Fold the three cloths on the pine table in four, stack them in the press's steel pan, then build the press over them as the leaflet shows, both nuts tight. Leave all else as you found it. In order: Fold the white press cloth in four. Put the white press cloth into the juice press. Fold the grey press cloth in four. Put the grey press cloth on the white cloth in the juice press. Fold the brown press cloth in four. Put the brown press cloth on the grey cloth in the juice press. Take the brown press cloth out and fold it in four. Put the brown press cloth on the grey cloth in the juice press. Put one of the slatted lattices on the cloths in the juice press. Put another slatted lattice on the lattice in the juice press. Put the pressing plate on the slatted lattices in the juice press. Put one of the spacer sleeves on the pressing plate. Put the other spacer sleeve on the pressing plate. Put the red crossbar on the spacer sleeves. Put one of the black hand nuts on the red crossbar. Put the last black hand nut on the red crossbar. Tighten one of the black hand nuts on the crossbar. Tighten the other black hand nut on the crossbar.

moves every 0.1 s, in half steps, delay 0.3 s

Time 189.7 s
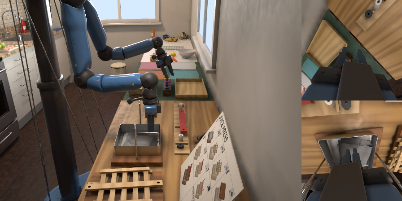C523 R496650516500600500506500400010e421596544 L526637663534594499417529452034e427593654

R559480510499502487500
R570480513500504486509
R582484513502504484500
R587492513499504484506
R589498511500506486500
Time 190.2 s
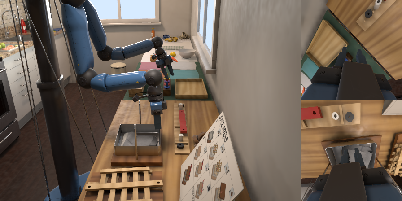C523 R508646519509600500504499400027e427596542 L526636663534594499417529452034e427593654

R589502511502506487504
R580504509502504490500
R569506508500504492503
R554508507500504492500
R538508502
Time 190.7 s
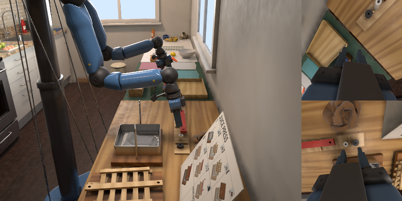C523 R530646522520598499499500400037e439594540 L526636663534594499417529452034e427593654

R520504500500500497500
hold
hold
hold
hold
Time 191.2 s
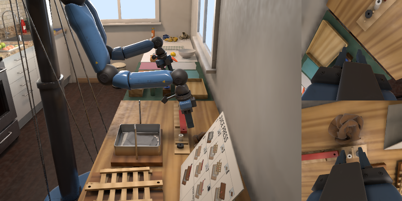C523 R541648523524597499497500400040e449591539 L526637663534594499417529452034e427593654

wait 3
R500498500503506500500
R500496497507514502497
R503494494508520503500
R503494494511524503500
R502494493514528503500
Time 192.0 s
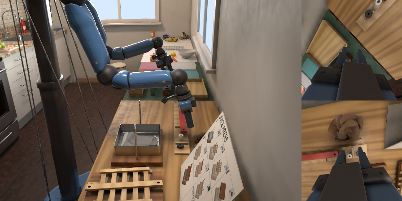C523 R541648523524597500496501400040e448591539 L526637663534594499417529452034e427593654

R503494492514530503500
R504494490514530503500
R503492492515530505497
R503492492514530506500
R503492492513530504500
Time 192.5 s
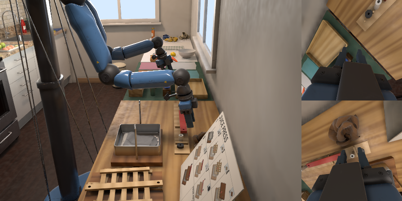C523 R542646521522597506469513406037e452590536 L526637663534594499417529452034e427593654

R503494492514532503500
R504494493514532503500
R504492490514530503500
R504492490514530503497
R504494490513530507500
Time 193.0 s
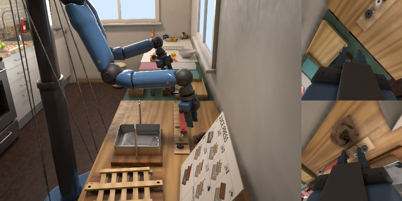C523 R543644518520597513442523422034e455588534 L526637663534594499417529452034e427593654

R504494490513530510496
R503492492513530510500
R503492492513530510500
R504492490514528509500
R503494489514528509500
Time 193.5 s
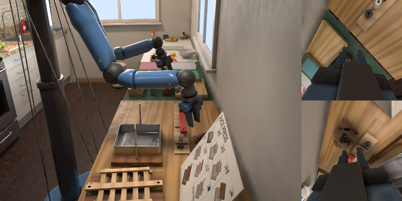C523 R544643516519596519420526446030e458586531 L526637663534594499417529452034e427593654

R503494489513530510500
R503494489513530510497
R504492490513530510500
R504492490513530510500
R504494490511526509500
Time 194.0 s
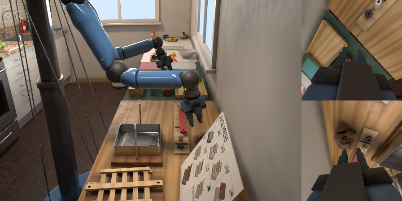C523 R545641513516595526407524471030e461584528 L526637663534594499417529452034e427593654

R503496492510522507500
R503496494507518504500
R501496496506512503500
R501496499503506503500
R500498500
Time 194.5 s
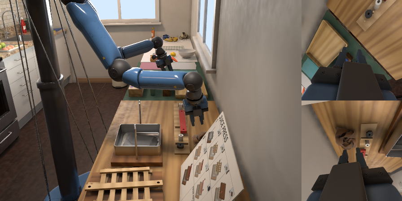C523 R547639510516593533401516501027e464581524 L526637663534594499417529452034e427593654

R500500500
hold
R500500500
R500508500e500510500 L500508500e500510500
R500522500e500524500 L500522500e500524500
R500536500e499538501 L500536500e499536499
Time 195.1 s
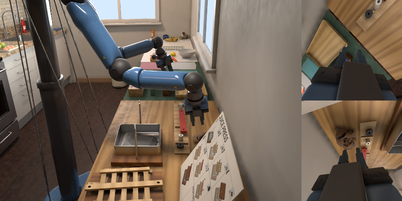C523 R547639510516593534401515505027e465581524 L526637663534594499417529452034e427593654

R500548500e500542500 L500548500e497542500
R500554500e500542500 L500554500e497542500
R500544500e500540500 L500546500e497540500
R500538500e500540500 L500540500e499540499
R500538500e499542501 L497538500e500540500
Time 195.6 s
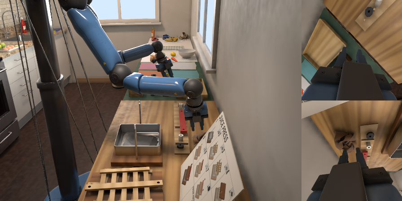C523 R547647510516593533401515505027e465588524 L526644663534594499417529452034e427600654

R499540501e499542501 L497538500e500542500
R500540500e499542501 L500540500e500542500
R500532500e500542500 L500534500e500542500
R500518500e497534500 L500518500e500532500
hold
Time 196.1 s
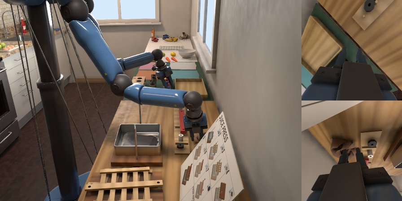C523 R547661510516593533401515505027e465602524 L525658663534594499417529452034e427614654

hold
hold
hold
L500502500
hold
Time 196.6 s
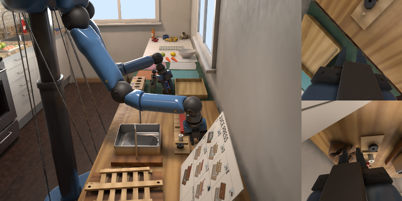C523 R547664510516593533401515505027e465606524 L526661663534594499417530452034e427618654

hold
hold
hold
hold
R499510499
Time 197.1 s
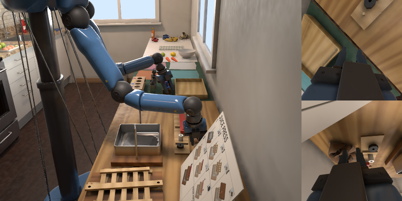C523 R547664510516593534401515505027e465606524 L526662663534594499417529452034e427618654

R499520499500500500497
R500526500
R500528500
R500526500
R500524500
R500520503
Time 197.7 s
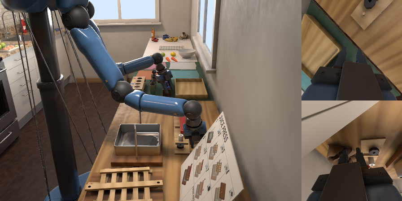C523 R547669510516593534401515505024e465606523 L526662663534594499417529452034e427618654

R501514507
R503508509
R501504510
R498502510
R498500510
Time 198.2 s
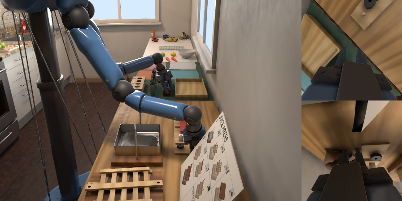C523 R547674511516593534401515505024e466605523 L526662663534594499417529452034e427618654

R500500508
R501500507
hold
hold
hold
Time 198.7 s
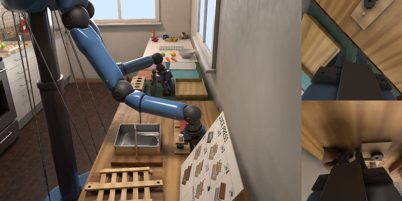C523 R547675513516593533401515505024e466606525 L526662663534594499417529452034e427618654

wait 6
R499500501500500500492
hold
hold
hold
hold
hold
R500498500500500500484
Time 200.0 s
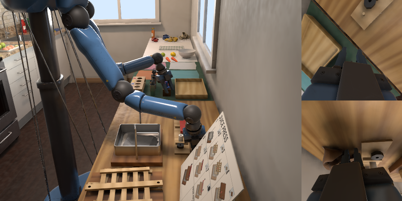C523 R547675514516593534401515505016e466606525 L526662663534594499417529452034e427618654

hold
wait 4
R500494500
R500488500499500499500
R501482501
R503478506497502497500
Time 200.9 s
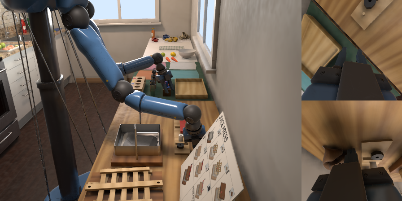C523 R547674514516593534401515505001e465606525 L526662663534594499417529452034e427618654

R504474507496502499500
R504470507496500499500
R508466506496500496500
R510466507494502494500
R513464510493502493500
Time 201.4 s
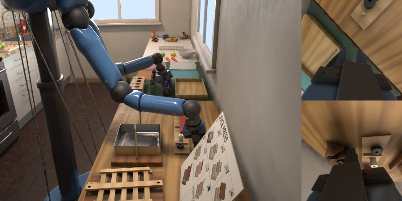C523 R548669515517593531402516505001e464607526 L526662663534594499417529452034e427618654

R512462513494502491500
R515458513494502491500
R518456513494502491500
R517460514493502493500
R515466513493500493500
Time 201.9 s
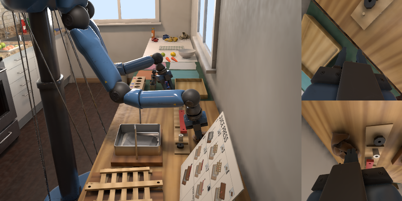C523 R551660517523594526403523506001e462609529 L526662663534594499417529452034e427618654

R513472510497500494500
R508478509499502496500
R506486506
R501496501
hold
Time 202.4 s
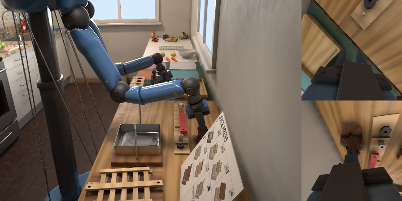C523 R555649521530593520405530506001e462609532 L526662663534594499417529452034e427618654

hold
hold
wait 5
R503486503499500496500
R504472504496500493500
R506460506495502489500
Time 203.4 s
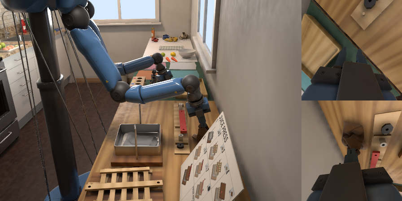C523 R556648521531593520405530506001e463609532 L526662663534594499417529452034e427618654

R510452507495502486500
R510444507493502484500
R510440507492504483500
R511438509492504483500
R510438507493502484500
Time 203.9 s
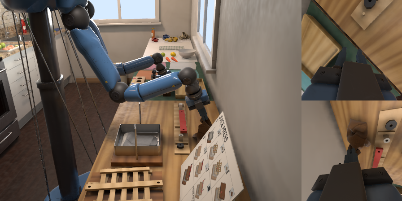C523 R558636523542590515409541506001e461610534 L526662663534594499417529452034e427618654

R507438507493502484500
R504438507493502484500
R503438506493502484500
R503438506493502484500
R503438506495502486500
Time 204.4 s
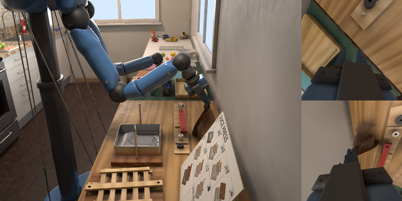C523 R560621525554584508416554505001e460611535 L526662663534594499417529452034e427618654

R503438506496502484500
R504438507496502484500
R504438504495502486500
R503442503496502487500
R501450504497502489500
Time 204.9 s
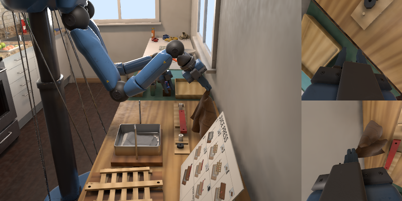C523 R561604526566575502425566503001e461610536 L526662663534594499417529452034e427618654

R500462503497502491500
R501472501496502493500
hold
R500496500
hold
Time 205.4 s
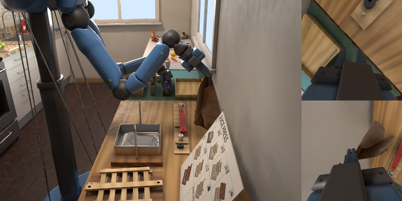C523 R562590527574567498433574502001e465609537 L526662663534594499417529452034e427618654

hold
hold
hold
hold
hold
